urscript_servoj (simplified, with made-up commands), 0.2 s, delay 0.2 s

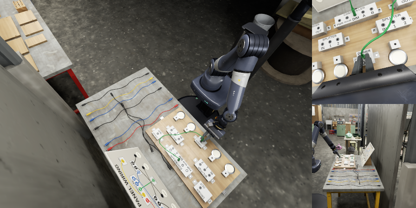R joints -50 34 109 -62 28 103, 413 275 81, 55 1 -84, 1 -100 0, 11. Torso joints 530. Base. Camera 841 326 1008, -32 -39 -87, -80 60 3
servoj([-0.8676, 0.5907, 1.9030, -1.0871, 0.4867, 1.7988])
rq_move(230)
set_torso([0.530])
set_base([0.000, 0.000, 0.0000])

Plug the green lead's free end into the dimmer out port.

servoj([-0.8692, 0.6116, 1.9045, -1.1251, 0.4776, 1.8422])
rq_move(255)
set_base([0.000, 0.000, 0.0001])
